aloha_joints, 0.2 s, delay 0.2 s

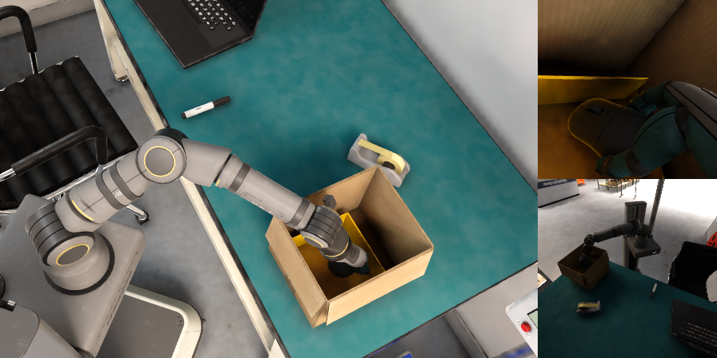R joints 39 55 -59 75 58 50 -7, 236 -542 82, 15 18 -97, -5 -98 -18, 55, tips 13 6 105, 17 75 105, 3 73 105. Torso joints 583. Camera -251 -437 1238, 47 8 -88, 30 -95 7
[0.673, 0.962, -1.033, 1.306, 1.011, 0.865, -0.117, 0.69, 0.013, 0.006, 0.105, 0.017, 0.075, 0.105, 0.003, 0.073, 0.105, 0.583]

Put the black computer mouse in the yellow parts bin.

[0.686, 1.036, -0.993, 1.303, 1.017, 0.803, -0.118, 0.50, 0.014, 0.023, 0.104, 0.018, 0.063, 0.105, 0.003, 0.067, 0.104, 0.583]
